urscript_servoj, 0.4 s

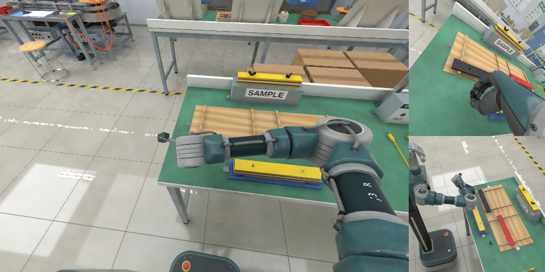R joints 77 16 -98 117 41 -104 117, 443 57 53, 0 0 -100, 95 -31 0, 7, tips 16 35 124, 24 59 125, 6 56 125, -10 40 60, -21 40 55. Torso joints 663. Base. Camera 129 11 572, 62 10 -78, 16 -99 0
servoj([1.3433, 0.2800, -1.7098, 2.0359, 0.7109, -1.8134, 2.0448])
rq_move(236)
set_thumb([0.016, 0.035, 0.124])
set_index([0.024, 0.059, 0.125])
set_middle([0.006, 0.056, 0.125])
set_ring([-0.010, 0.040, 0.060])
set_little([-0.021, 0.040, 0.055])
set_torso([0.663])
set_base([0.000, 0.000, 0.0000])

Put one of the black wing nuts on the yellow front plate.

servoj([1.4315, 0.4736, -1.7054, 2.1993, 0.7039, -1.6089, 1.7632])
rq_move(255)
set_thumb([0.016, 0.047, 0.121])
set_index([0.023, 0.054, 0.123])
set_middle([0.006, 0.051, 0.123])
set_ring([-0.010, 0.040, 0.058])
set_little([-0.021, 0.041, 0.052])
set_base([0.000, 0.000, -0.0001])
